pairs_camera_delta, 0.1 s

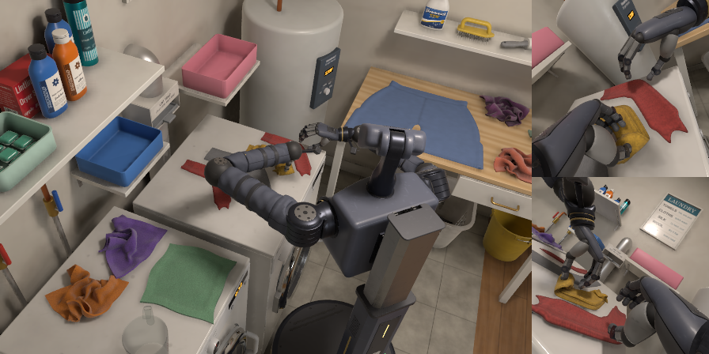R 166 -138 2003, -76 43 49, -65 -56 -51, 41, tips 15 19 124, 21 76 125, 4 75 125, -13 76 122, -28 77 109. L 77 -50 1938, -7 63 77, 15 77 -62, 30, tips 15 -25 124, 21 -69 126, 4 -70 126, -13 -70 122, -28 -72 109. Base. Camera 2224, 6 -70 -71

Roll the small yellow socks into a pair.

R: position x=+0 y=+0 z=+0 grip=-1 thumb thumb_x=+0 thumb_y=+0 thumb_z=+0 index index_x=+0 index_y=+0 index_z=+0 middle middle_x=+0 middle_y=+0 middle_z=+0 ring ring_x=+0 ring_y=+0 ring_z=+0 little little_x=+0 little_y=+0 little_z=+0 | L: position x=+0 y=+3 z=+2 rotation rx=+6.6 ry=-0.4 rz=+1.0 grip=+3 thumb thumb_x=+1 thumb_y=+1 thumb_z=+0 index index_x=+0 index_y=-2 index_z=+0 middle middle_x=+0 middle_y=+0 middle_z=+0 ring ring_x=+0 ring_y=-1 ring_z=+0 little little_x=+0 little_y=-1 little_z=+0 | base forward=+0 left=+0 turn_left=+0.0
